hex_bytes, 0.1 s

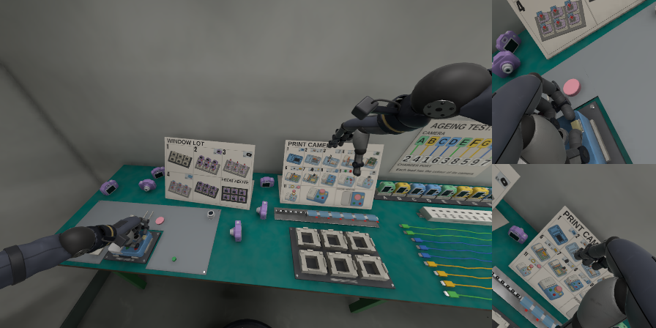R 261 269 347, 0 100 0, -11 0 99, 96, tips 15 -12 123, 21 106 124, 4 106 125, -13 107 122, -28 104 102. L -385 612 291, 12 99 0, -8 1 -100, 6, tips 18 -32 104, 18 -61 107, 6 -45 63, -10 -42 56, -22 -42 51. Base. Camera 657, 0 65 76, 100 0 0

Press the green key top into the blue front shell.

8008008008008008000008008008008008008008008008008008008008008008008087FD7E5800800800EAB80081A8008007E57F580080082680080083380681583C800800800
